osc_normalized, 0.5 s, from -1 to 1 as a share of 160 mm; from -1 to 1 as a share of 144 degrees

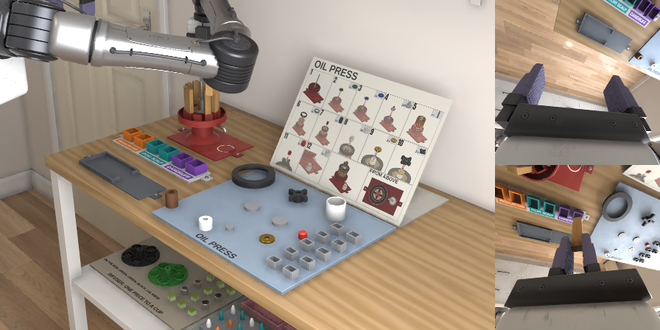R 515 -330 281, -1 0 -100, 14 -99 0, 17. L 378 -30 388, 0 0 -100, -12 -99 0, 94. Base. Camera -989 -1202 837, 80 41 -44, 46 -89 1

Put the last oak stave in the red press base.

[0.452, 0.462, -0.116, -0.001, -0.003, 0.042, 1.00, 0.000, 0.000, 0.000, 0.000, 0.000, 0.000, -1.00, 0.000, 0.000, 0.000]
